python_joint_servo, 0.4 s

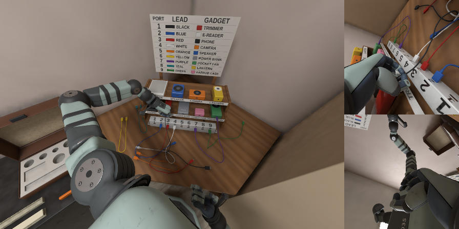R joints -5 29 129 110 23 -65 29, 230 8 1011, 13 1 99, -20 98 1, 14, tips 15 21 91, 14 58 92, 6 36 62, -9 34 55. L joints 107 85 63 101 46 -20 -136, 447 384 902, 19 8 -98, -43 90 -1, 0, tips 16 -32 90, 16 -46 92, 5 -37 55, -9 -36 49. Torso joints 739. Base. Head 40 49. Camera 111 52 1469, 50 42 -76, 64 -77 0
right.servo_j([-0.092, 0.498, 2.253, 1.922, 0.395, -1.134, 0.500])
right.gripper.move(0.014)
right.move_thumb(0.015, 0.021, 0.091)
right.move_index(0.014, 0.058, 0.092)
right.move_middle(0.006, 0.036, 0.062)
right.move_ring(-0.009, 0.034, 0.055)
left.servo_j([1.871, 1.478, 1.102, 1.763, 0.803, -0.346, -2.377])
left.gripper.move(0.000)
left.move_thumb(0.016, -0.032, 0.090)
left.move_index(0.016, -0.046, 0.092)
left.move_middle(0.005, -0.037, 0.055)
left.move_ring(-0.009, -0.036, 0.049)
torso.move(0.739)
base.move(0.000, 0.000, 0.000)
head.move(0.699, 0.862)

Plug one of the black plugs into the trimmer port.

right.move_thumb(0.015, 0.020, 0.091)
right.move_index(0.014, 0.057, 0.092)
right.move_middle(0.006, 0.037, 0.062)
right.move_ring(-0.009, 0.034, 0.054)
left.servo_j([1.863, 1.474, 1.096, 1.758, 0.790, -0.347, -2.380])
left.move_thumb(0.015, -0.036, 0.088)
left.move_index(0.016, -0.042, 0.090)
left.move_middle(0.005, -0.037, 0.054)
head.move(0.697, 0.862)
